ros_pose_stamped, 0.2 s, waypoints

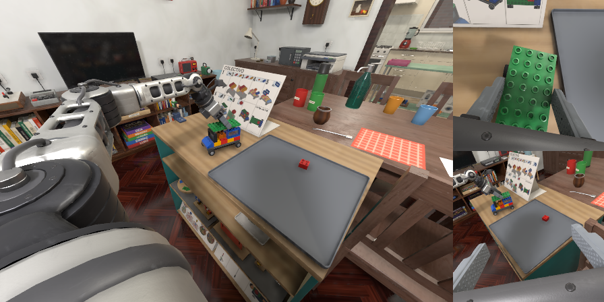R 340 -134 381, 51 77 -38, 85 -53 4, 110. L 534 524 119, 56 -17 -81, -29 -96 0, 63. Base. Head 46 36. Camera 101 63 429, 56 58 -59, 72 -70 0
right_pose: {position: {x: 0.3401, y: -0.1345, z: 0.3805}, orientation: {x: -0.721, y: -0.413, z: -0.495, w: 0.253}}
right_gripper: {position: 0.1100}
left_pose: {position: {x: 0.5338, y: 0.5239, z: 0.1186}, orientation: {x: 0.942, y: -0.139, z: 0.303, w: 0.044}}
left_gripper: {position: 0.0627}
base: {forward: 0.0000, left: 0.0000, turn_left: 0.000}
head: {pan: 0.802, tilt: 0.629}

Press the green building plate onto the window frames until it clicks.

right_pose: {position: {x: 0.3406, y: -0.1338, z: 0.3803}, orientation: {x: -0.721, y: -0.413, z: -0.495, w: 0.253}}
left_pose: {position: {x: 0.5332, y: 0.5244, z: 0.1159}, orientation: {x: 0.942, y: -0.135, z: 0.303, w: 0.041}}
left_gripper: {position: 0.0516}
head: {pan: 0.797, tilt: 0.621}
